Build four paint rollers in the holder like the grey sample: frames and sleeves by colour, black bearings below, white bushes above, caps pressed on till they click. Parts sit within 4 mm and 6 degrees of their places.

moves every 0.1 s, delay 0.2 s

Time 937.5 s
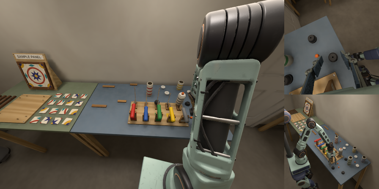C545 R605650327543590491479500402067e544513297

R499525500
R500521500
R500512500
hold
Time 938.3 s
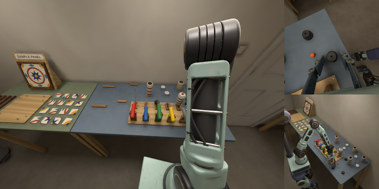C545 R604660327543590491479501402056e542520307

hold
R500500500500500500475
R500500500
hold
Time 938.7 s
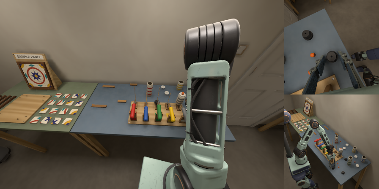C545 R604660327543590491478501402049e542520307

hold
hold
hold
hold
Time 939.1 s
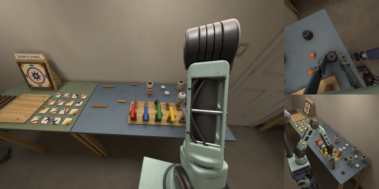C545 R604660327543590491478501402035e542520307

hold
R500487501
R500473503500499500500
R499462506500498500500
R498457512500496500500e508477461
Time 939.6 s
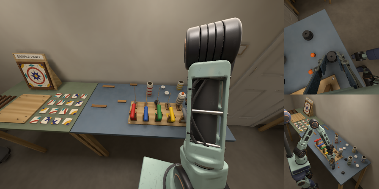C545 R604658327543590491479501402035e542518305

R496457518499495500500
R496458523499493500500
R493463529500491500500
R491465535500489500500
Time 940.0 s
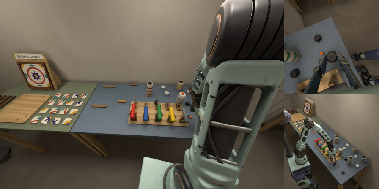C545 R603640333543590494484501401035e545509289

R489469539500487500500
R487471545500485500500
R485476545500484500500
R482479545500482500500
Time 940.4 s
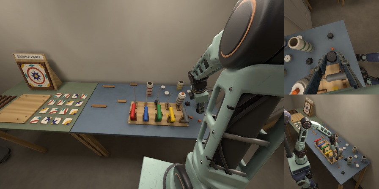C545 R599625347543590501500500400035e545506282

R480482544501482500500
R478484542501481500500
R477487539501481500500
R475489536501481500500
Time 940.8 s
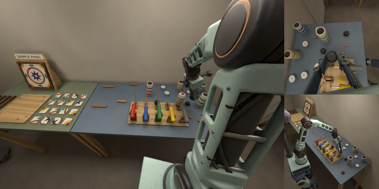C545 R592616364542590510523500403035e544507285

R473491533501481500500
R472492530500481500500
R471494526500482500500
R468494524501481500500
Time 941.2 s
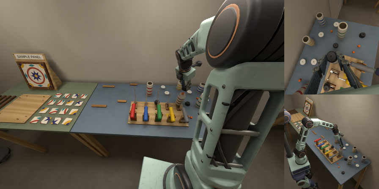C545 R580610382537590523553501415035e543508288

R466494521501481500500
R466494517500482501500
R464494513500482501500
R462494510500481500500
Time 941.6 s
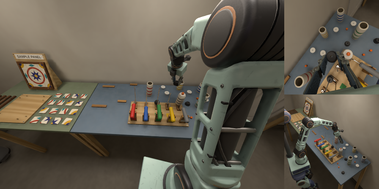C545 R566607393529590533574500433035e543509289

R459494507501481500500
R459495505500482501500
R458495501500481501500
R458495498500481500500
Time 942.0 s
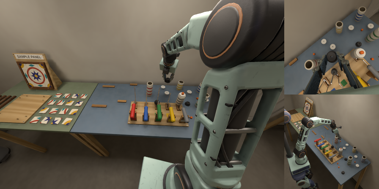C545 R550605397519590540590501456035e542508288

R454495494500481500500
R453495492500482500500
R451496488500481501500
R450496485500481501500
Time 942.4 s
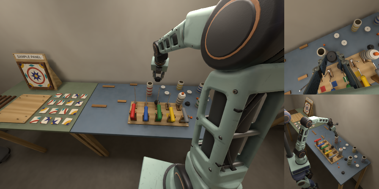C545 R531602396507590543598501483035e541507285

R451496483500482500500
R451497481500483500500
R453499480499484500500
R461501482499487501500
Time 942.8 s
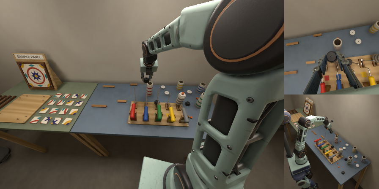C545 R509601390495590544599501511035e540506281

R472503487500490501500
R484504492500494500500
R493502496
R498501499
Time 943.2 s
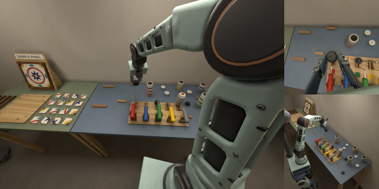C545 R492601382486590542595501530035e539505279

hold
hold
R501508500
R501516500
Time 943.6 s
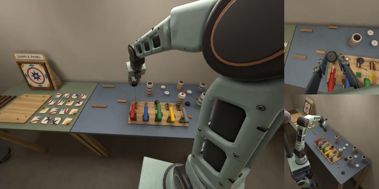C545 R490601381485590541595501532035e538505279

R501519501
R500520501
R500529500
R500540500
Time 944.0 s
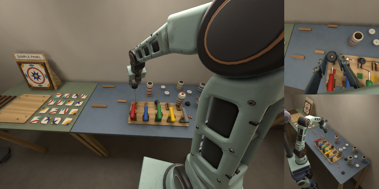C545 R491608381485590541595501532035e538506281

R500549500
R501554499498500500500
R501554499
R501551499
